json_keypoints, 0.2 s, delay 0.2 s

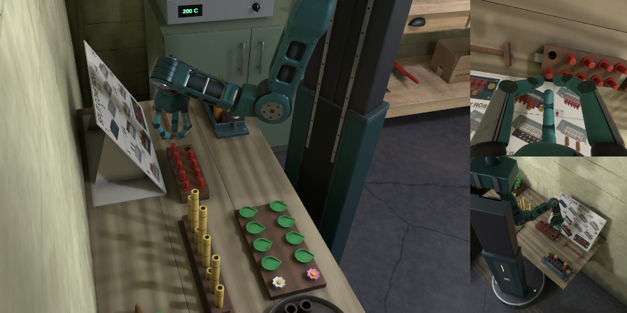R 235 -301 923, -1 0 -100, 74 67 0, 20, tips 0 -18 152, 16 9 153, -16 9 152. Base. Camera 910 544 1741, -57 -51 -64, -70 71 6
{"arm": {"points": [236.0, -301.0, 1043.4, 220.7, -314.3, 923.5, 250.0, -287.8, 923.3], "thumb": [0.0, -18.2, 152.4], "index": [15.6, 9.0, 152.8], "middle": [-15.5, 8.9, 152.1]}, "base": [0.0, 0.0, 0.000]}

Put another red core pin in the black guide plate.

{"arm": {"points": [236.2, -301.1, 1009.9, 221.6, -314.2, 889.9, 250.7, -287.8, 889.9], "thumb": [0.0, -18.3, 152.4], "index": [15.8, 8.9, 152.8], "middle": [-15.8, 8.6, 152.1]}, "base": [0.2, 0.0, 0.000]}
